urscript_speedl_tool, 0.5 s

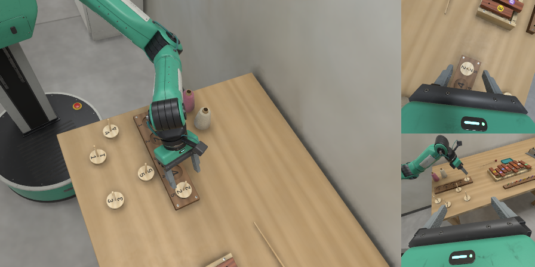R -338 605 183, 84 51 21, 26 -3 -96, 110. L 66 776 311, 29 88 -37, -79 0 -62, 72. Camera 892, 12 86 50, 99 -14 0

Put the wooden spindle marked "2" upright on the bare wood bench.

speedl(in_tool([0.000, 0.000, 0.000, 0.00, 0.00, 0.00]), a=5) # right
rq_move(0) # right
speedl(in_tool([-0.044, 0.003, 0.131, 0.00, -0.01, 0.00]), a=5) # left
rq_move(88) # left
